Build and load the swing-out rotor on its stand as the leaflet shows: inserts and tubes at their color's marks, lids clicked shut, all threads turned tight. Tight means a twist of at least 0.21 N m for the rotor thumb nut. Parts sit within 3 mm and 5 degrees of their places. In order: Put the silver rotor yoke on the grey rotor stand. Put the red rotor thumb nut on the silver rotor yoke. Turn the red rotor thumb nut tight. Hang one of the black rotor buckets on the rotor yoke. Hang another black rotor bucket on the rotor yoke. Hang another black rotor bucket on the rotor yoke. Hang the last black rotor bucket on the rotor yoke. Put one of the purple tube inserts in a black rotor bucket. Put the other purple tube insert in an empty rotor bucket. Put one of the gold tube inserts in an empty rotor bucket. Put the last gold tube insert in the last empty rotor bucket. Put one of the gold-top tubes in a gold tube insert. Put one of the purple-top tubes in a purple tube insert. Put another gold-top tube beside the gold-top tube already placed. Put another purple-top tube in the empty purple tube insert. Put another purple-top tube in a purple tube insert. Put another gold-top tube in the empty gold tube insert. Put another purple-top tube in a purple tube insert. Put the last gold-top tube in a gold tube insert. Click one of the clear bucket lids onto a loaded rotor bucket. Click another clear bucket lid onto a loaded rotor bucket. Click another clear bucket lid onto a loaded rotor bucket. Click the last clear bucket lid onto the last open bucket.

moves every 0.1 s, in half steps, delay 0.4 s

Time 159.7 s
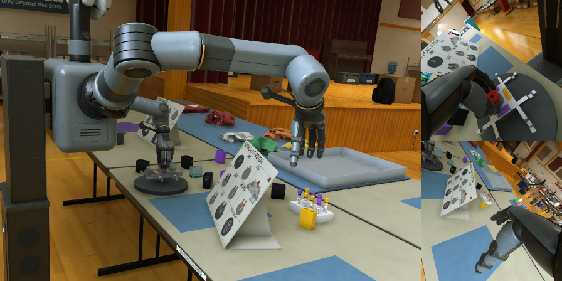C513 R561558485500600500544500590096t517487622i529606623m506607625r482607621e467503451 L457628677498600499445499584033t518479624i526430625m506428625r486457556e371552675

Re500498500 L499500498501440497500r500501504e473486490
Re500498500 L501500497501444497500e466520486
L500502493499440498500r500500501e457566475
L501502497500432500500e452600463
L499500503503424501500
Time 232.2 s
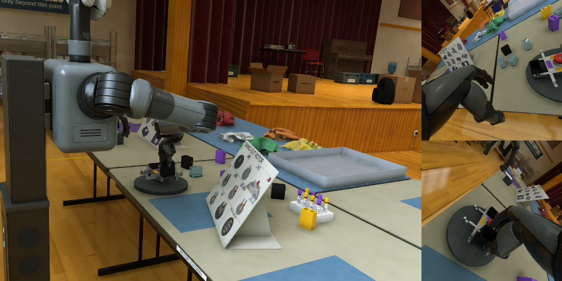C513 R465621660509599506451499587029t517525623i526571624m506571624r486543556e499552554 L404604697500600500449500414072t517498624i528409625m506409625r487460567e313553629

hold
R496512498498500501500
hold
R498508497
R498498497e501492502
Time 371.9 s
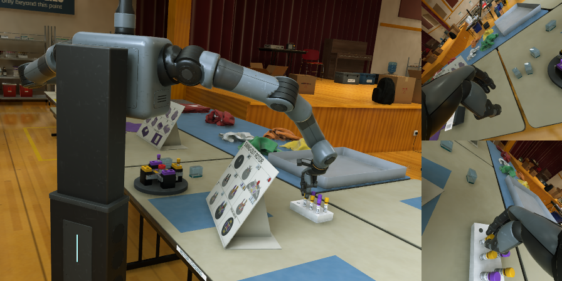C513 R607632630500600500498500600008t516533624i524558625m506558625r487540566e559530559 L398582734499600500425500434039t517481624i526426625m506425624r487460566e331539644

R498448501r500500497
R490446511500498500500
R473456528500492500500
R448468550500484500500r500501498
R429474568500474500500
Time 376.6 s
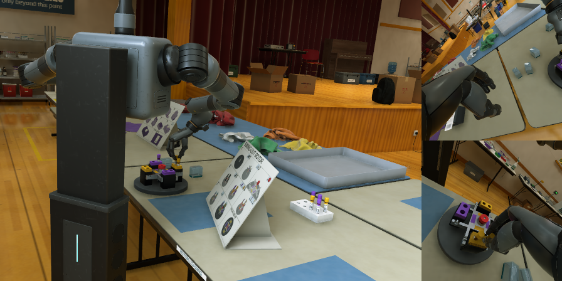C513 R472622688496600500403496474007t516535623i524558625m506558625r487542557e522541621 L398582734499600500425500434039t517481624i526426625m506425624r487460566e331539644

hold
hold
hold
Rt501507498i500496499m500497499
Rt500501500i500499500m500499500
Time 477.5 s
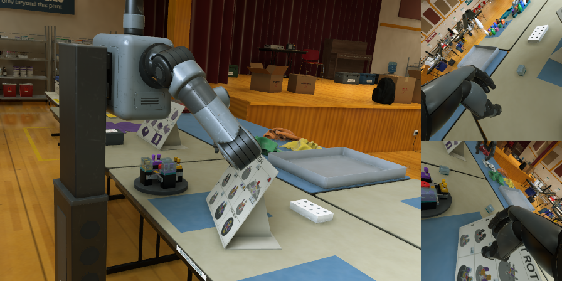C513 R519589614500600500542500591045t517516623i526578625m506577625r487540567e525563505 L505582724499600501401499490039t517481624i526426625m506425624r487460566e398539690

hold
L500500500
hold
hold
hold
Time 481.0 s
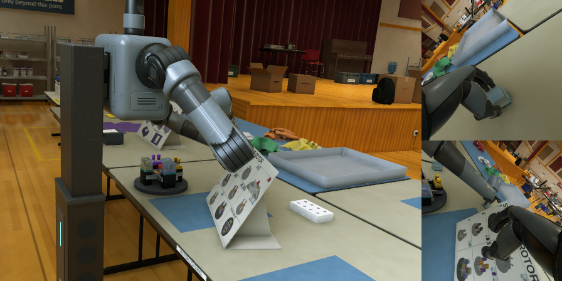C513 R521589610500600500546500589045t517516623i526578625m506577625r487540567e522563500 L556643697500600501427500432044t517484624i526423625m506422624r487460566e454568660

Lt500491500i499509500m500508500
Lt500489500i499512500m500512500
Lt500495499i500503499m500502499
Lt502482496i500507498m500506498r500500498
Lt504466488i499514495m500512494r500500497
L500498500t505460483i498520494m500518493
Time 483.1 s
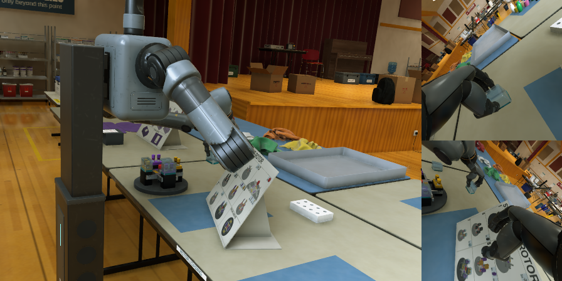C513 R521589610500600500546500589045t517516623i526578625m506577625r487540567e522563500 L505612689504599511418510443029t516475623i526429624m506428624r487458557e393564671

L422498486
L445506491500502500500
L467510496
L486506499
L496502500501500502500
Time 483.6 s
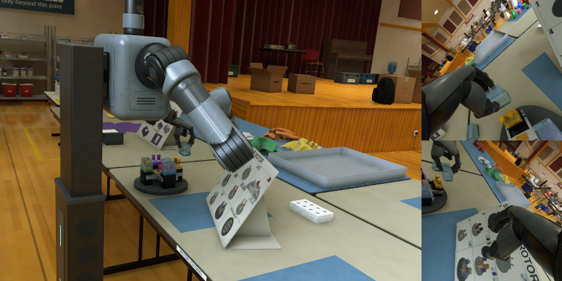C513 R521589610500600500546500589045t517516623i526578625m506577625r487540567e522563500 L478606684507599514415513449029t516475623i526429624m506428624r487458557e367548665

hold
hold
hold
L500514500500498500500t507461483r500499499
L499528498500496500500
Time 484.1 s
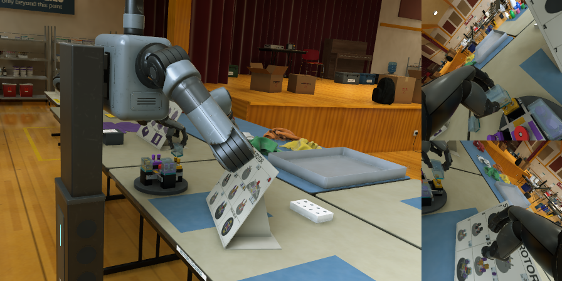C513 R521589610500600500546500589045t517516623i526578625m506577625r487540567e522563500 L472607683507599514414513450029t516475623i526429624m506428624r487458557e360543659

L499538498
L500540500
L500532500e505512497
L500522500e504506500
L500514500e502506496
L500508500
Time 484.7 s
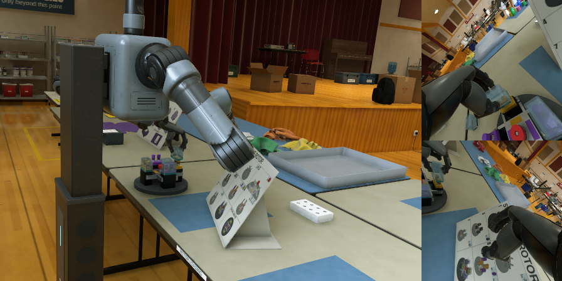C513 R521589610500600500546500589045t517516623i526578625m506577625r487540567e522563500 L472614683506599514415513448029t517475623i526429624m506429624r486457556e361548656

L501506502
L500504504
L500502507
L501502506
L501504502
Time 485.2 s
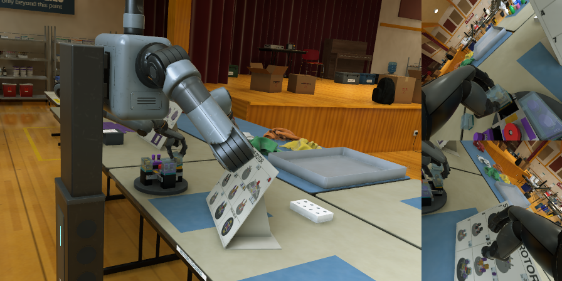C513 R521589610500600500546500589045t517516623i526578625m506577625r487540567e521562500 L472618683506599514415513448029t517475623i526429624m506429624r486457556e362550656

L500506500498500501500
L501506502494500501500
L503506505489500504500
L504506507484500508500
L502506508480500510500
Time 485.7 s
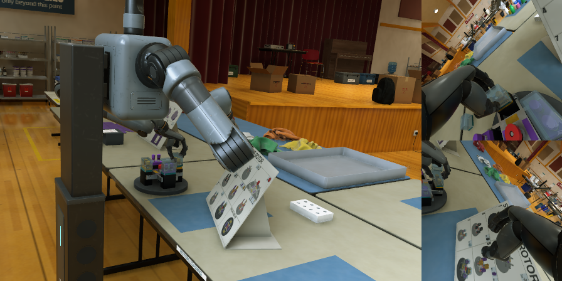C513 R521589610500600500546500589045t517516623i526578625m506577625r487540567e521562500 L472620684506599514415513448029t517475623i526429624m506429624r486457556e363550656

L501502506487500505500
hold
hold
hold
L500508500
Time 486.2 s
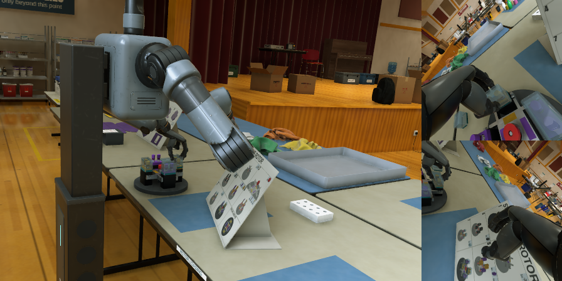C513 R521589610500600500546500589045t517516623i526578625m506577625r487540567e521562500 L473622685501600502415502447029t517475623i526429624m506429624r486457556e366546664

L502516499
L500518500
L497526499
L497530499
L497532499
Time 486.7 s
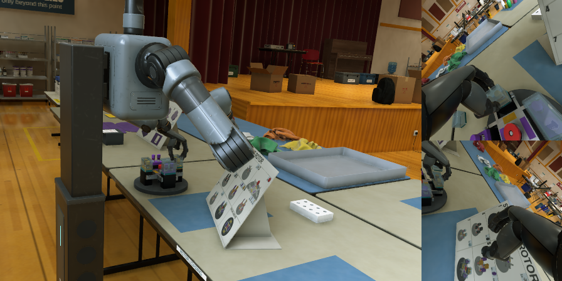C513 R521589610500600500546500589045t517516623i526578625m506577625r487540567e521562500 L473622685501600501415501447029t517475623i526429624m506429624r486457556e366546665

L497532499
L497530499
L496512500
L496494500
L498484501498500501500t505461483i498521494m500519493
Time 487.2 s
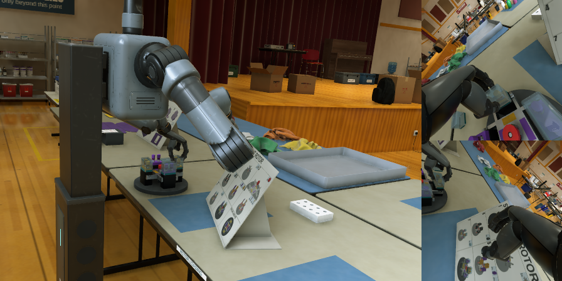C513 R520589609501600500546500589045t517516623i526578625m506577625r487540567e521562500 L473623685501600502415502448029t516475623i526429624m506429623r486457556e367548664

L500476500
hold
hold
L499496498
hold
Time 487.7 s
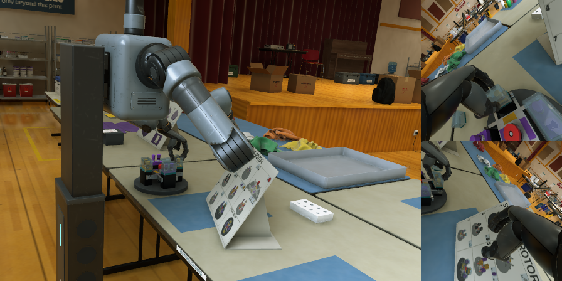C513 R521589610500600500546500589045t517516623i526578625m506577625r487540567e522563500 L473621686500600500415500448029t516475623i526429624m506429624r486457556e366545666

hold
L500500500
hold
hold
hold
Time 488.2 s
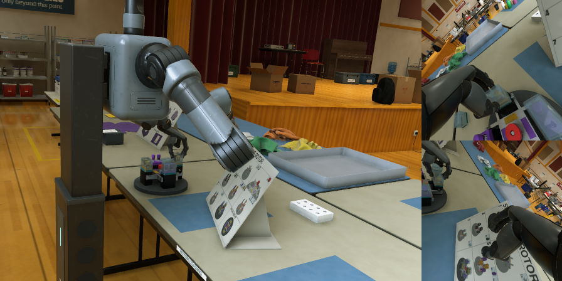C513 R521589610500600500546500589045t517516623i526578625m506577625r487540567e521562500 L473619685500600500415500448029t516475623i526429624m506429624r486457556e366544665

L501506502
L501514502
L501514502
L502510499
hold
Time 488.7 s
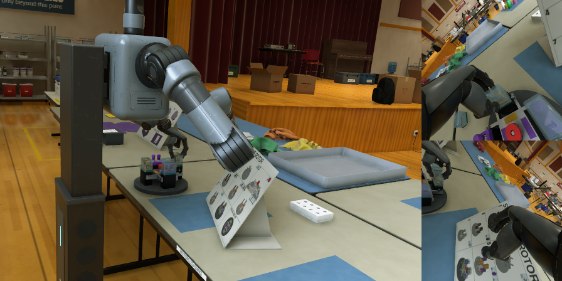C513 R521589610500600500546500589045t517516623i526578625m506577625r487540567e521562500 L473619685500600500415501448029t516475623i526429624m506429624r486457556e366544665

L500500500
hold
hold
L499502498t505469489i499516496m500515495
Lt501489498i500506499m500505499
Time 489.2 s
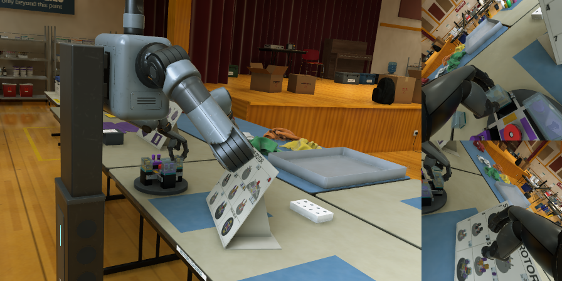C513 R521589610500600500546500589045t517516623i526578625m506577625r487540567e521562500 L473622686500600501415501448029t516475623i526429624m506429624r486457556e367547665

L500500500t500501500i500499500m500499500
Lt500501500i500499500m500499500
Lt500501500i500498500m500498500
Lt500501500i500498500m500498500
Lt500506500i501494500m500494500r500501502
Lt501509500m500494500r500501505
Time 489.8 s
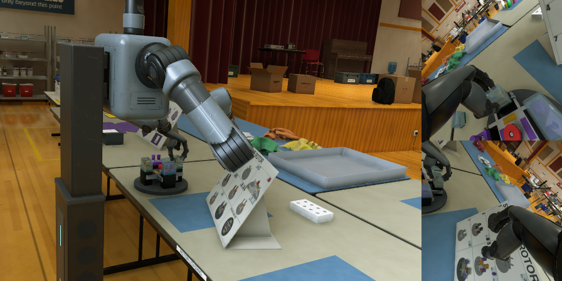C513 R521589610500600500546500589045t517516623i526578625m506577625r487540567e521562500 L473622686500600501415501448033t515477623i526428625m506427624r486457556e367547665

Lt501506500i500497500m500497500r500501506
Lt501502500m500501500r500501505
Li500501500r500501505
Lr500501504
Lr500501503
hold
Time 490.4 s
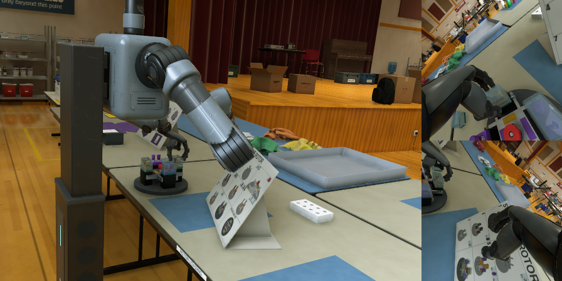C513 R521589610500600500546500589045t517516623i526578625m506577625r487540567e521562500 L473622686500600500415501448047t516485623i526422625m506421624r487458561e367547665

L500496500r500500501
L499484498e499486510
L498470501500498500500
L497458514500490500500
L491456528500480500500
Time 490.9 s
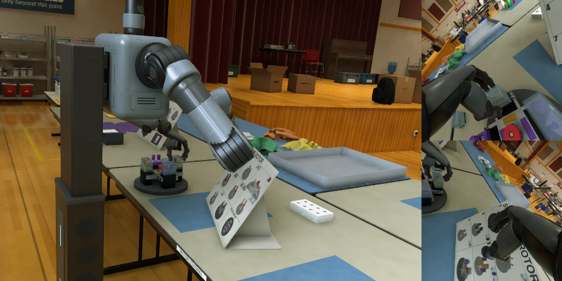C513 R521589610500600500546500589045t517516623i526578625m506577625r487540567e521562500 L473622686500600501415501448045t516485623i526422625m506423624r487460566e367547665

L483476557500462500500
L477498582500446500500
L474516593501434502500e520550483
L473524595501424502500e534562487
L474530593500420500500e547570488
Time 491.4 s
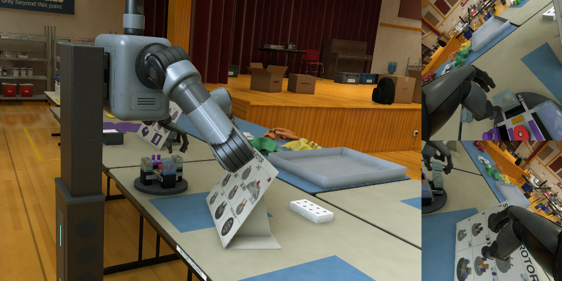C513 R521589610500600500546500589045t517516623i526578625m506577625r487540567e522563500 L472613690501600500421501438045t516485623i526422625m506423624r487460567e365542666

L474534588501420502500e559568493
L475534587501420502500e570562500
L475536587503420501500e579556506
L475538590503424501500e584546512
L476538589501432502500e586532518
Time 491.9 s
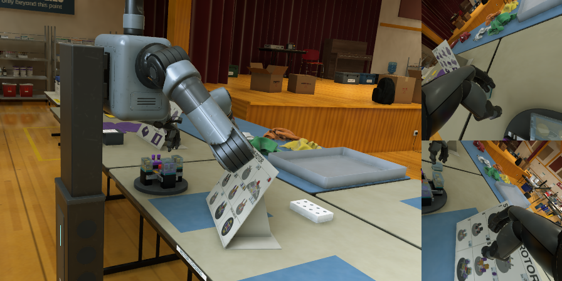C513 R521589610500600500546500589045t517516623i526578625m506577625r487540567e522563500 L464618715501600500477500403045t516485623i526422625m506423624r487460567e371556662

L479532578501446502500e574518523
L481524562501460502500
L486516543501474502500
L492508526503486501500
L497504514
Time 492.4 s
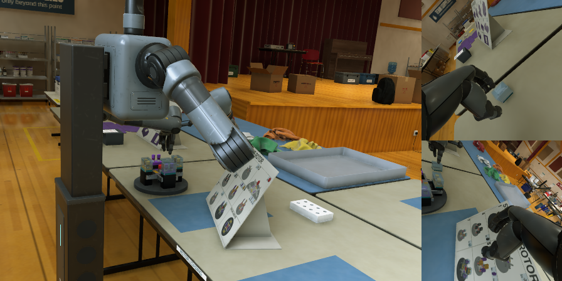C513 R521589610500600500546500589045t517516623i526578625m506577625r487540567e522562500 L457628739500600500545500411045t516484623i526422625m506423624r487460567e392569664

hold
L500500500500500500500
hold
L500502500
L500514500
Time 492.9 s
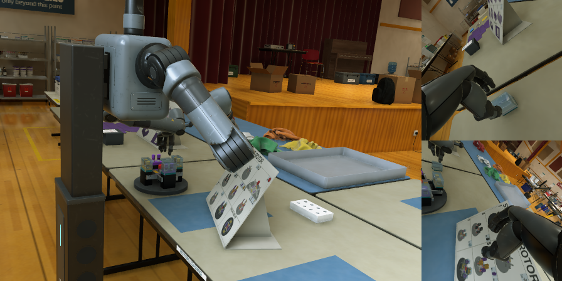C513 R521589610500600500546500589045t517516623i526578625m506577625r487540567e522563500 L455631748500600501560501420045t516484623i526422625m506423624r487460567e402570668

L502528499
L502540499
L502546499
L500536500
L500522500
hold
L502502499
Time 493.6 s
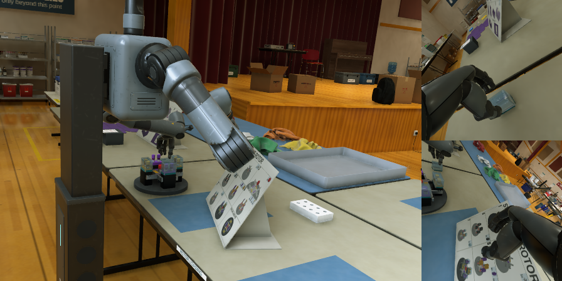C513 R521589610500600500546500589045t517516623i526578625m506577625r487540567e522563500 L455637748500600501560501420045t516484623i526422625m506423624r487460567e404571667

L500500500
hold
Lt500497500i500503500m500502500
Lt500492500i499508500m500508500
Lt500488500i499512500m500512500
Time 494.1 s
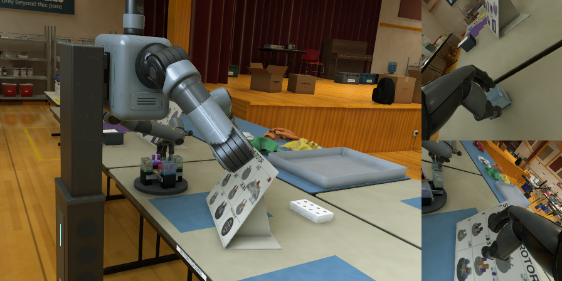C513 R521589610500600500546500589045t517516623i526578625m506577625r487540567e522563500 L455643748500600501560501420045t516484623i526422625m506423624r487460567e406572667

Lt501497500i500502500m500501500
Lt502484497i500507498m500505498r500500498
Lt503469489i499514495m500512494r500500497
L500498500t504460484i498520494m500519493
L502484499t504463485i498520494m500518493r500500497
L500468493t505462484i498523493m500521492r500500497
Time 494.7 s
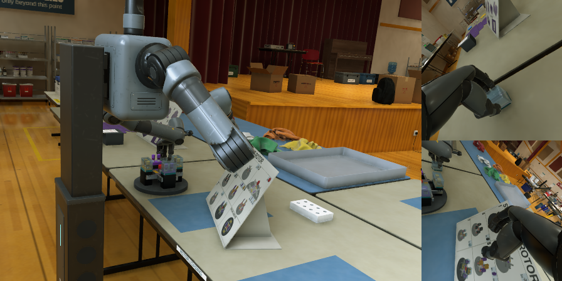C513 R521589610500600500546500589045t517516623i526578625m506577625r487540567e522563500 L455642748500600501560501420034t517479624i526429625m506429625r487460567e406572667

L497448472501500502500
L496432446500502504500r500500497e451494488
L496418419501506506500
L494414396502508508500
L494418385502508511500t506461483i498522493m500520492r500499498
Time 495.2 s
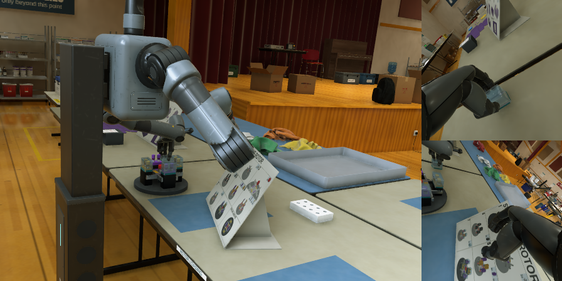C513 R521589610500600500546500589045t517516623i526578625m506577625r487540567e522563500 L455636746499600502560502420029t516475623i526430624m506429624r487460561e402572666

L494424382503508512500
L493434380502508511500e464498471
L493446383501508509500r500499498e468498475
L495468398501506506500e489518451
L493486415501504506500e511544409
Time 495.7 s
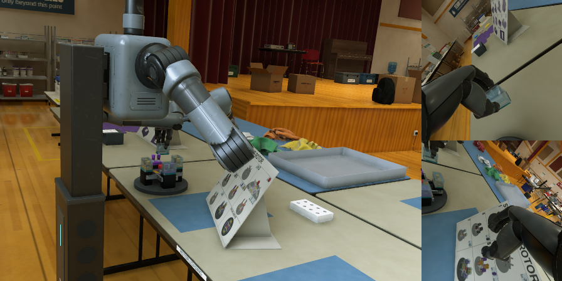C513 R521589610500600500546500589045t517516623i526578625m506577625r487540567e522563500 L453616722493600505554507416029t516475623i526430625m506429624r487459558e390571659

L496500442e515538416
L500508465e509520453
L500508484e505508481
Le503502493
hold
